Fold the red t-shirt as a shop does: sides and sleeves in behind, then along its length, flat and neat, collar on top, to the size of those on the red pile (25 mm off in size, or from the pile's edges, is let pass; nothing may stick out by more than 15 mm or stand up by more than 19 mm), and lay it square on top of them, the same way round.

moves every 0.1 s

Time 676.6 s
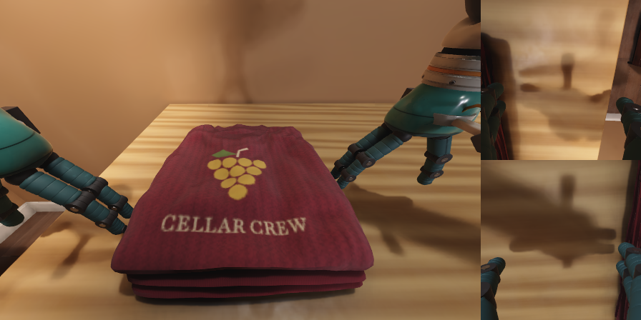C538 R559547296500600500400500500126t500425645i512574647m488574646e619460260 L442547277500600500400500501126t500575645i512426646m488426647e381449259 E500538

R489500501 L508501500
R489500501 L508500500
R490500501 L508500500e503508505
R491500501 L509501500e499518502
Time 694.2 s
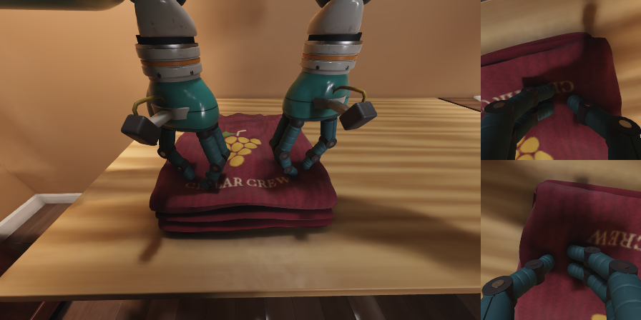C538 R525544302500600500403500474014t500484646i512516647m488515647e593463279 L481545296500600500404500527015t500516645i512484647m488484647e409484278 E500538

R500487500 L499485501
R500487500i500499500 L500485500i500501499
R500487500 L500486500m500501499
R500489504t500501500 L498488504
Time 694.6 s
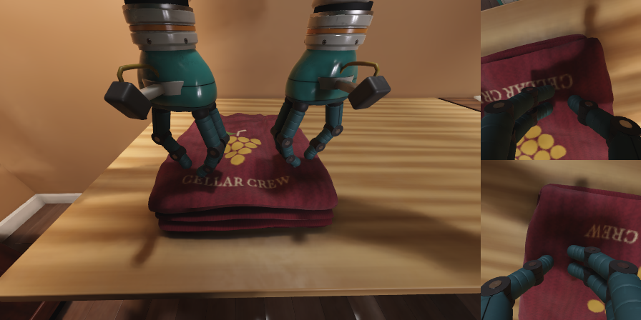C538 R525538302500600500403500474015t500483645i512515647m488515647e593460279 L481538296500600500404500527015t500517645i512485647m488483647e409481278 E500538

R501493512 L495492513
R503497518 L493496520
R503498520 L492497522
R502501516 L493499517
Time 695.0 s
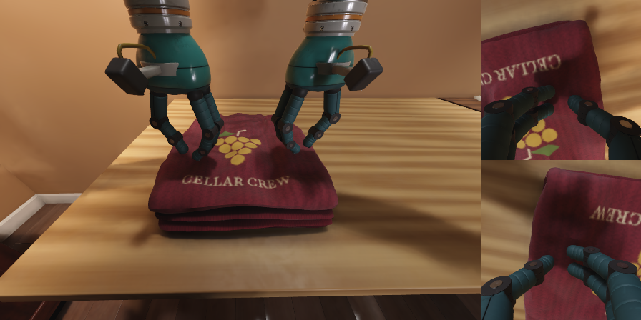C538 R526536308500600500403500474014t500484645i512515647m488515647e592459279 L478536303500600500404500527015t500517645i512485646m488485646e408479279 E500538

R501505508 L497506509
R500510502 L499511502
R500511500 L500512500
R500511500 L500512500
